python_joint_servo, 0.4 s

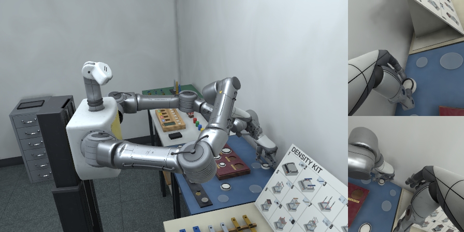R joints 83 51 -46 97 -116 96 -124, 647 -117 273, 0 0 -100, 100 0 0, 104, tips 9 -10 133, 25 112 135, 7 113 135, -11 113 131. L joints 81 27 -76 69 79 -45 10, 802 -35 60, 3 -2 -100, -65 76 -4, 15, tips 16 -29 123, 18 -72 124, 7 -49 67, -11 -46 60. Torso joints 646. Base. Camera 335 -1167 851, 4 91 -40, 100 -7 -6
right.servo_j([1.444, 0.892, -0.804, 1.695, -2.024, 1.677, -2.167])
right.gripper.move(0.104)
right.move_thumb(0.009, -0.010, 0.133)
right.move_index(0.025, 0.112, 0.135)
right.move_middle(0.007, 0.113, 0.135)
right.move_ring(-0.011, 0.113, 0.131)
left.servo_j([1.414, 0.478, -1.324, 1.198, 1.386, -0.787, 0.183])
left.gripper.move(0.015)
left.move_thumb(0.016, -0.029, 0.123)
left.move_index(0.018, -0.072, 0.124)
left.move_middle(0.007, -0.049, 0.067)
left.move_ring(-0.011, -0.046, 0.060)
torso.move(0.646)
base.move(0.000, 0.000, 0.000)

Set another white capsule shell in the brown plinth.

right.servo_j([1.443, 0.892, -0.805, 1.696, -2.026, 1.675, -2.166])
left.servo_j([1.339, 0.771, -1.362, 1.691, 1.057, -0.845, 0.726])
left.gripper.move(0.000)
left.move_thumb(0.016, -0.038, 0.120)
left.move_index(0.019, -0.063, 0.120)
left.move_middle(0.007, -0.049, 0.068)
left.move_ring(-0.011, -0.047, 0.060)
torso.move(0.647)
